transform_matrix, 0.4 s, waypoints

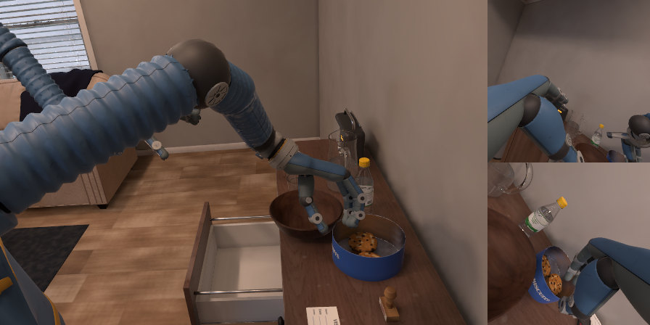R 845 -312 945, -14 -41 -90, 83 -55 11, 44, tips 27 40 198, 37 110 199, 7 110 199, -22 111 194. L 694 168 1145, 41 -79 -45, -89 -25 -38, 154, tips 26 17 196, 37 -167 199, 7 -168 200, -22 -169 194. Camera 126 -827 1584, 57 69 -45, 74 -67 -10
right matrix: 0.538 0.830 -0.145 0.845 0.731 -0.546 -0.409 -0.312 -0.419 0.115 -0.901 0.945; gripper: 0.044; thumb: 0.027 0.040 0.198; index: 0.037 0.110 0.199; middle: 0.007 0.110 0.199; ring: -0.022 0.111 0.194
left matrix: -0.191 -0.890 0.414 0.694 -0.554 -0.250 -0.794 0.168 0.811 -0.381 -0.445 1.145; gripper: 0.154; thumb: 0.026 0.017 0.196; index: 0.037 -0.167 0.199; middle: 0.007 -0.168 0.200; ring: -0.022 -0.169 0.194

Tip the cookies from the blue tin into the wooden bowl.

right matrix: 0.526 0.841 -0.125 0.848 0.740 -0.525 -0.421 -0.312 -0.419 0.129 -0.899 0.931; gripper: 0.045; index: 0.037 0.110 0.200; middle: 0.007 0.111 0.200
left matrix: -0.193 -0.890 0.413 0.693 -0.553 -0.249 -0.795 0.167 0.810 -0.382 -0.444 1.146
